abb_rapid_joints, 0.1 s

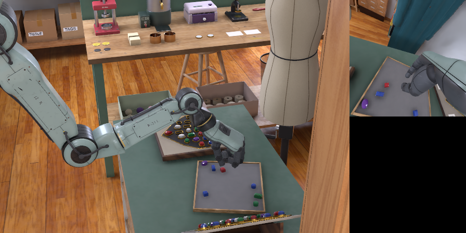R joints 6 18 93 -14 -77 32, 689 -86 79, 3 9 -99, 80 -60 -3, 9, tips 20 36 148, 21 76 150, 8 53 89, -13 49 79. Torso joints 766. Camera 53 -1232 993, 32 81 -49, 92 -39 -3
MoveAbsJ [5.7,17.9,92.6,-13.8,-77.4,32.0], vmax, fine, tool0;
g_MoveTo 8.9;
Set_thumb [19.8,36.4,148.2];
Set_index [20.7,75.9,149.8];
Set_middle [7.6,53.0,89.4];
Set_ring [-13.3,48.7,79.2];
Set_torso [766.4];

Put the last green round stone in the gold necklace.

MoveAbsJ [7.3,21.1,86.6,-24.8,-79.8,51.3], vmax, fine, tool0;
g_MoveTo 9.4;
Set_thumb [19.7,36.3,148.2];
Set_index [20.5,76.5,150.6];
Set_middle [7.5,53.0,88.5];
Set_ring [-13.3,48.8,78.8];
